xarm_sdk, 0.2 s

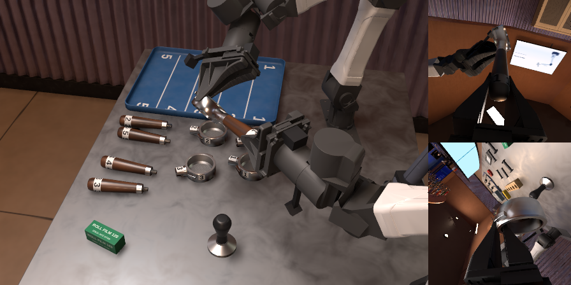R 412 -104 231, 32 87 -38, -52 -17 -83, 8. L 321 19 231, 52 -85 7, 85 52 0, 29. Camera 404 690 819, -2 -75 -66, -100 2 0
right.set_servo_cartesian([411.6, -103.6, 231.4, -114.4, 23.6, -30.8])
right.set_gripper_position(89)
left.set_servo_cartesian([321.1, 18.8, 231.3, 3.8, 86.0, -54.8])
left.set_gripper_position(327)

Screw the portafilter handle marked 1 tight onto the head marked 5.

right.set_servo_cartesian([412.1, -103.2, 232.6, -114.1, 23.3, -30.6])
right.set_gripper_position(0)
left.set_servo_cartesian([321.7, 18.9, 231.9, 70.0, 78.7, 9.2])
left.set_gripper_position(213)
